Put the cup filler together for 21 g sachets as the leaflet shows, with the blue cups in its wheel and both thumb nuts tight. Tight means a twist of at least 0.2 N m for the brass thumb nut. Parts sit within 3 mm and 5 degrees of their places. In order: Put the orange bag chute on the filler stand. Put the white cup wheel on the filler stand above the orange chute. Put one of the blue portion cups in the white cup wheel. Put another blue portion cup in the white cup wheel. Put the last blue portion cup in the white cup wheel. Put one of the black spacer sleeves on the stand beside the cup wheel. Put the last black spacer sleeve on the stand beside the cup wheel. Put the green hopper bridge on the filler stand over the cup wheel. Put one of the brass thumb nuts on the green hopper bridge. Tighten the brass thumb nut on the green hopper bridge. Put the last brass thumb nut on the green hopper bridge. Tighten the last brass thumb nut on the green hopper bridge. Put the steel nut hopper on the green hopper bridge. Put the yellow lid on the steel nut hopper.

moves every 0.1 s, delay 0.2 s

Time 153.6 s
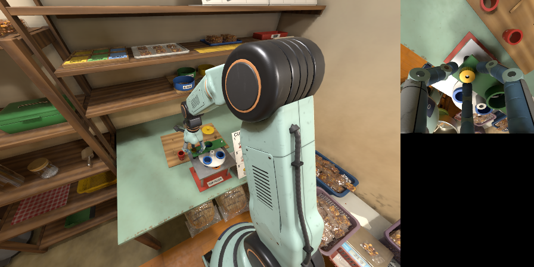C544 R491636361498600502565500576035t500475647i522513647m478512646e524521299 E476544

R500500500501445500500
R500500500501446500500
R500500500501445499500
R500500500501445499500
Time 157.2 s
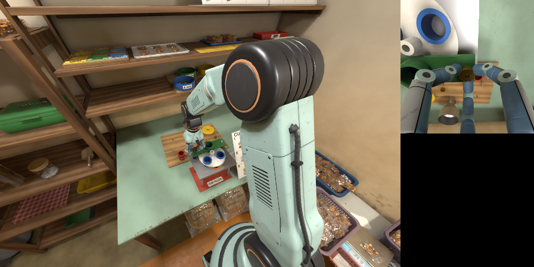C544 R491636361499600501405498532019t500482647i515509646m486510646e524521299 E476544

R499500500499555501500
R500500500499554501500
R499500500499555501500
R499500500500555500500i481487488m517485487
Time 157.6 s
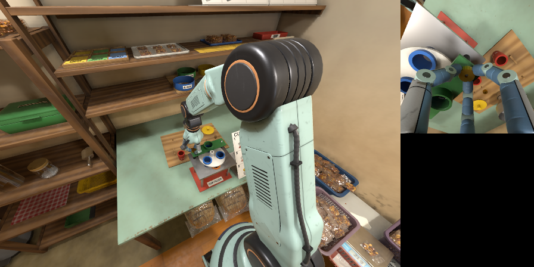C544 R491636361499600501460499592019t500482647i515509646m486510646e524521300 E476544

R499500500500555500500
R499500500499555501500
R499500500499554501500
R499500500500554500500i483486488m518484487
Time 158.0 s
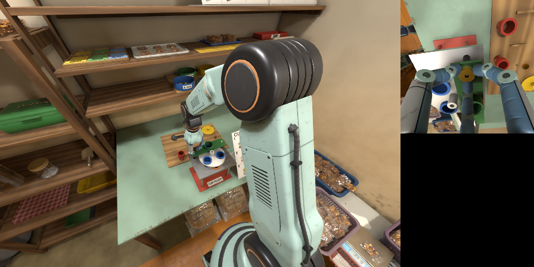C544 R491636361499600501541499591019t500482647i514510646m485509646e524521300 E476544

R499500500500554500500
R499500500499555501500
R499500500499554501500
R498500500500554500500
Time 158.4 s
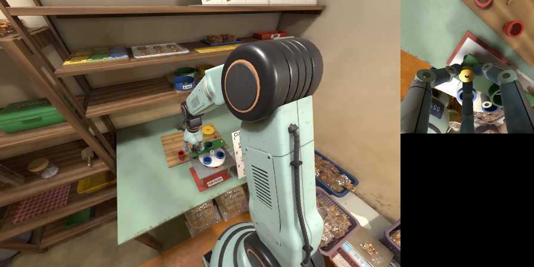C544 R491636361499600501595501531019t500482647i515510646m485509646e524521300 E476544

R498500501500554500500i483485488
R499500501499555501500
R499500501499552501500
R499500501500531500500
